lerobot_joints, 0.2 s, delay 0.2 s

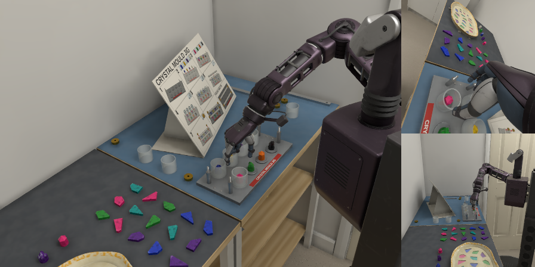R joints 111 11 -109 116 93 -32 15, 337 146 105, 0 0 -100, -1 100 0, 39, tips 13 4 104, 12 74 105, 5 36 62, -8 34 55, -18 33 50. Torso joints 614. Base. Camera -375 555 759, 76 -32 -57, -42 -90 -6
{"j1.pos": 110.7, "j2.pos": 11.4, "j3.pos": -109.4, "j4.pos": 116.5, "j5.pos": 93.0, "j6.pos": -31.5, "j7.pos": 14.9, "grip.pos": 48, "thumb_x.pos": 12.8, "thumb_y.pos": 4.0, "thumb_z.pos": 104.2, "index_x.pos": 12.3, "index_y.pos": 74.2, "index_z.pos": 105.0, "middle_x.pos": 5.5, "middle_y.pos": 36.2, "middle_z.pos": 62.3, "ring_x.pos": -8.1, "ring_y.pos": 33.7, "ring_z.pos": 55.3, "little_x.pos": -17.6, "little_y.pos": 32.6, "little_z.pos": 49.6, "t1.pos": 613.7, "forward.pos": 0.0, "left.pos": 0.0, "turn_left.pos": 0.0}

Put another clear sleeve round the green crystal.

{"j1.pos": 110.6, "j2.pos": 11.3, "j3.pos": -109.4, "j4.pos": 116.4, "j5.pos": 93.0, "j6.pos": -31.5, "j7.pos": 14.8, "grip.pos": 47, "thumb_x.pos": 12.7, "thumb_y.pos": 4.1, "thumb_z.pos": 104.2, "index_x.pos": 12.3, "index_y.pos": 74.4, "index_z.pos": 105.0, "middle_x.pos": 5.5, "middle_y.pos": 36.7, "middle_z.pos": 61.8, "ring_x.pos": -8.1, "ring_y.pos": 34.0, "ring_z.pos": 54.8, "little_x.pos": -17.7, "little_y.pos": 33.0, "little_z.pos": 49.2, "t1.pos": 613.7, "forward.pos": 0.0, "left.pos": 0.0, "turn_left.pos": 2.1}
